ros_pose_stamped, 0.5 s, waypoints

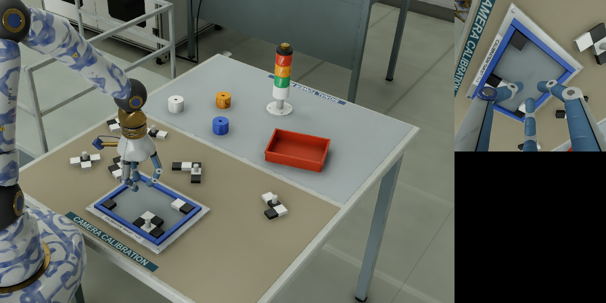R 426 44 73, 2 0 -100, 96 26 2, 27, tips 0 -22 147, 19 11 146, -18 11 147. Base. Camera -196 -884 985, 57 57 -60, 72 -70 2
pose: {position: {x: 0.4258, y: 0.0445, z: 0.0726}, orientation: {x: 0.607, y: 0.794, z: 0.005, w: 0.009}}
gripper: {position: 0.0273}
thumb: {thumb_x: 0.0000, thumb_y: -0.0216, thumb_z: 0.1467}
index: {index_x: 0.0190, index_y: 0.0111, index_z: 0.1464}
middle: {middle_x: -0.0184, middle_y: 0.0107, middle_z: 0.1468}
base: {forward: 0.0000, left: 0.0000, turn_left: 0.000}

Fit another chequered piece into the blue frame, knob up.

pose: {position: {x: 0.5208, y: 0.2212, z: 0.0704}, orientation: {x: 0.368, y: 0.930, z: 0.005, w: 0.004}}
gripper: {position: 0.0275}
thumb: {thumb_x: 0.0000, thumb_y: -0.0216, thumb_z: 0.1470}
index: {index_x: 0.0189, index_y: 0.0109, index_z: 0.1471}
middle: {middle_x: -0.0187, middle_y: 0.0108, middle_z: 0.1469}
base: {forward: -0.0001, left: -0.0002, turn_left: 0.000}
